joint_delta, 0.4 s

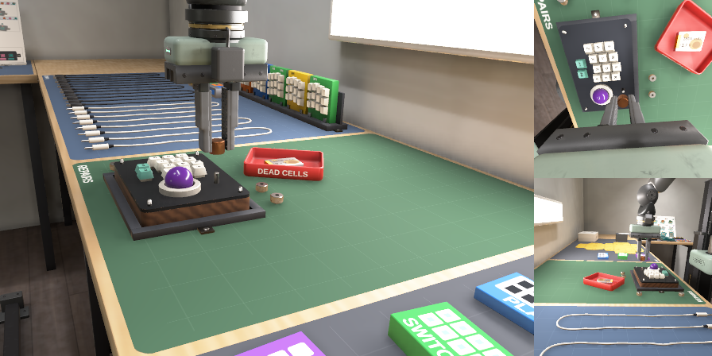R joints 59 27 -12 112 9 41 103, 210 -437 85, 0 0 -100, 2 -100 0, 18. Torso joints 482. Base. Camera -315 -247 235, 84 -42 -34, -43 -90 3

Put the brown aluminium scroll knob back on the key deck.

R500523504503509475496482 B500500500
